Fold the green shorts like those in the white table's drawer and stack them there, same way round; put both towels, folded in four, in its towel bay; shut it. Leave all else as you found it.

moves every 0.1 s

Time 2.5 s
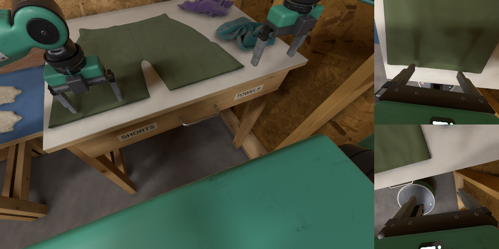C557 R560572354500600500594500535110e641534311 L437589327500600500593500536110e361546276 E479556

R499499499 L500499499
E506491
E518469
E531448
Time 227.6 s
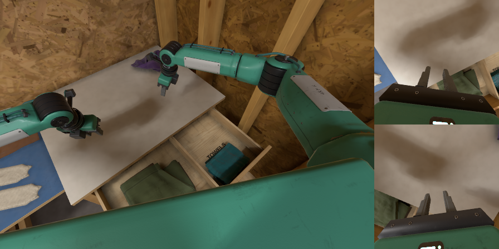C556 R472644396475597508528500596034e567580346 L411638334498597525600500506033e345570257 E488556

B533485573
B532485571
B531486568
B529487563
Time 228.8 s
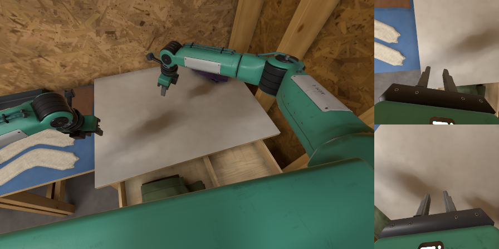C556 R472643395475597508528500596034e567580346 L412638334498597526600500506033e345570257 E488556

hold
R501500500 L501500500
R502504499e498506500 L501504499e501506502
R502512498e498514500 L501512498e501514502
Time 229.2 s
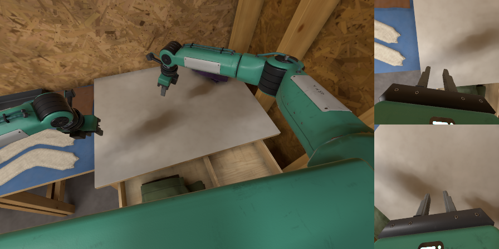C556 R472644395475597508528500596034e567580346 L411639334498597525600500506033e346570257 E488556

R501520499e497521500 L501520499e501521502
R501524500e496525499 L501524500e501524502
R501523499e497523499 L501523499e501522502
R501519499e497520500 L501519499e501520502
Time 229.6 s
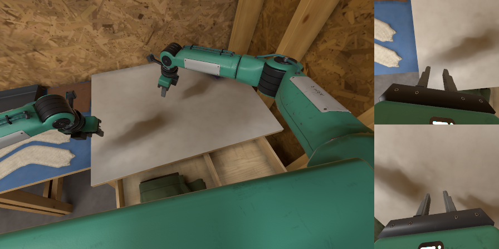C556 R472646395475597508528500596034e567581346 L411640334498597525600500506033e346571257 E488556

R501517499e497519500 L502517499e501519502
R501516499e498519500 L502515499e501518502
R501518499e498520500 L501517499e501519502
R502516499e498519500 L501516499e500520501
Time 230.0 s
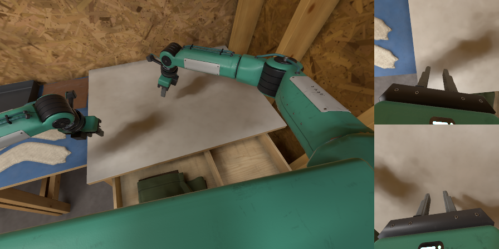C556 R472645395475597508528500596034e567581346 L412640334498597525600500506033e346571257 E488556

R502510499e499515501 L501511499e500516501
R501503499 L501503499
hold
hold
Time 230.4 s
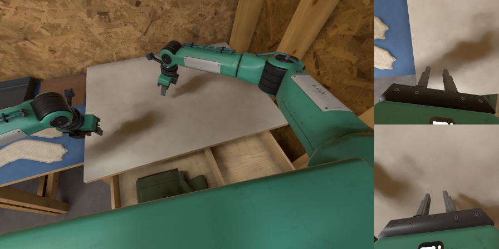C556 R472643395475597508528500596034e567580346 L412638334498597525600500506033e346570257 E488556

hold
hold
E497495
E485478
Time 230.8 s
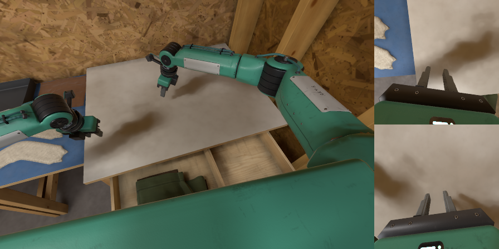C555 R471644395475597507528500596034e566580346 L411639333498597525600500507033e345571256 E488555

E471457
E465447
E472458
hold
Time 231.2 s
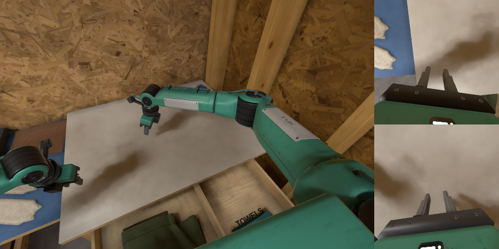C544 R450647387475597504515500599034e551583351 L398642318495597525598500520033e344574233 E481544

hold
hold
hold
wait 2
R512497509501505501511
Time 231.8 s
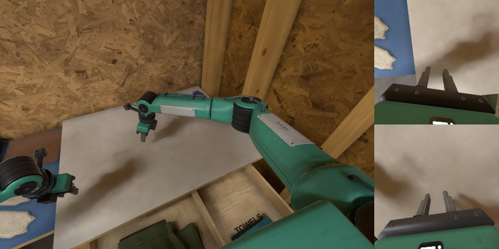C543 R448648386474597504513500599034e549584352 L397643316494597525598500521033e344574230 E480543

R522496519502510502500
R527495522502511503500
R526496521502511503500
R525496521502511502500
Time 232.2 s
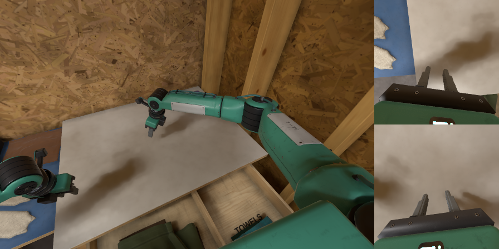C543 R458646395472595511529498596045e558584352 L397643316494597525598500521033e344574230 E480543

R525496521502511502500
R525495522503511502500e517496500
R526495522503512502500e516496500
R527495522502512502500e515498499
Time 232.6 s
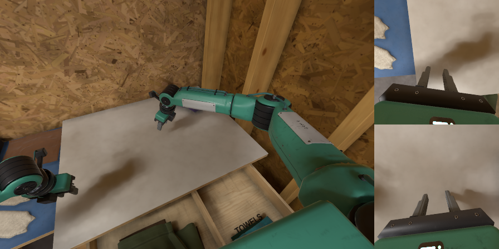C543 R468644405472594519546495589045e567582352 L397642316494597525598500521033e344574230 E480543

R526496521502511503500e515500498
R525496521502511503500e513499498
R526495521502511502500
R525495521503511502500
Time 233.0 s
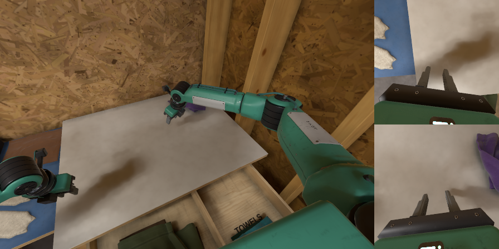C543 R479643415472592526560495580045e574582351 L397643316494597525598500521033e344574230 E480543

R526496522503512502500
R526496521502512502500
R526495521502511502500
R525495521502511502500
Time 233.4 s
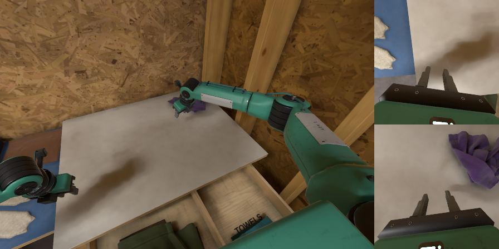C543 R491642425475591534574495567045e579582350 L397643316494597525598500521033e344575230 E480543

R526495522503511502500e507496499
R526495521503511502500
R526495521502511503500
R526495521502511503500
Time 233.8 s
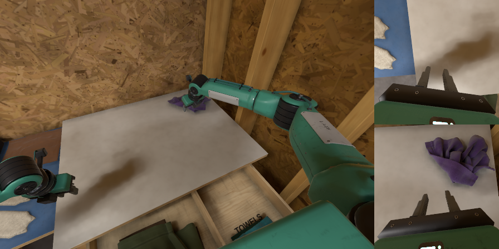C543 R502640435478588541584496554045e583580350 L397642316494597525598500521033e344574230 E480543

R526495521503512502500
R526496520503512502500
R526496520502511502500
R526495521502511502500
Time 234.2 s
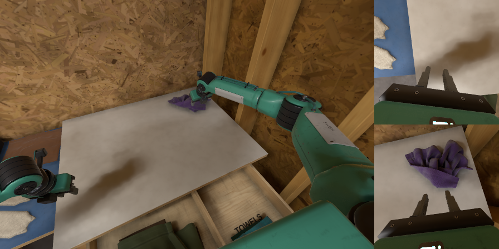C543 R513638445483586547593498538045e585580349 L397642316494597525598500521033e343574230 E480543

R526494521503511502500e497496502
R526495521503511502500
R524495519502511502500
R515497510
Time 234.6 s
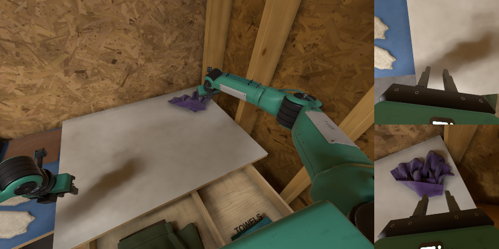C543 R524637455489584552598500521045e584579350 L397642316494597525598500521033e343574230 E480543

R505498502501502500500
hold
hold
hold
hold
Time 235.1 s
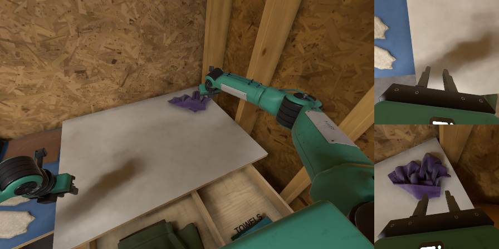C543 R525636456490584553598500520045e584579350 L397643316494597525598500521033e343574230 E480543

R499499499
hold
hold
hold
R501505502501504500488
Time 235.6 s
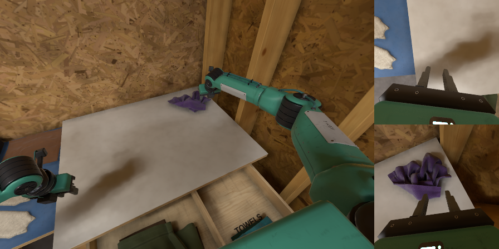C543 R525636456490584553598500520045e584579350 L397643316494597525598500521033e343574230 E480543

R501513506503508500500
R501517507503510501500
R501516507503510501500
R501515506504510500500
